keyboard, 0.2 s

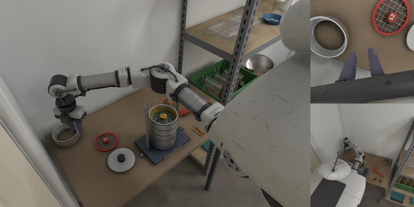R -338 692 594, 1 100 -1, 97 -1 -23, 24. Base. Camera 809, -1 68 73, 100 2 0

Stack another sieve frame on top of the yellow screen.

> f4
